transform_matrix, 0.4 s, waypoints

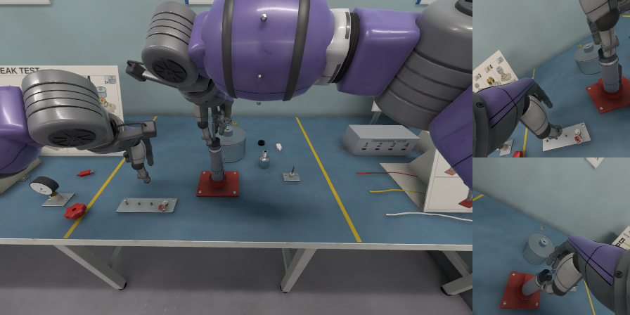R 569 54 182, 0 0 -100, 94 -35 0, 35, tips 15 20 125, 24 71 126, 7 71 126, -10 42 58. L 507 206 127, 0 0 -100, -98 -21 0, 26, tips 15 -19 125, 15 -75 126, 7 -44 74, -10 -40 66. Base. Head 0 40. Camera 203 0 417, 77 0 -64, 0 -100 0
right matrix: 0.350 0.937 0.001 0.569 0.937 -0.350 -0.002 0.054 -0.001 0.002 -1.000 0.182; gripper: 0.035; thumb: 0.015 0.020 0.125; index: 0.024 0.071 0.126; middle: 0.007 0.071 0.126; ring: -0.010 0.042 0.058
left matrix: 0.206 -0.979 0.002 0.507 -0.979 -0.206 -0.004 0.206 0.004 -0.002 -1.000 0.127; gripper: 0.026; thumb: 0.015 -0.019 0.125; index: 0.015 -0.075 0.126; middle: 0.007 -0.044 0.074; ring: -0.010 -0.040 0.066
base: 0.000 0.000 0.000
head: 0.002 0.699

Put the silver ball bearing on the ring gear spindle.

right matrix: 0.350 0.937 0.000 0.579 0.937 -0.350 -0.001 0.034 -0.001 0.001 -1.000 0.224; gripper: 0.062; thumb: 0.015 0.008 0.125; index: 0.024 0.085 0.126; middle: 0.007 0.085 0.126; ring: -0.010 0.041 0.066
left matrix: 0.660 -0.752 -0.002 0.491 -0.752 -0.660 -0.004 0.200 0.002 0.005 -1.000 0.097; index: 0.015 -0.076 0.125
head: 0.000 0.699
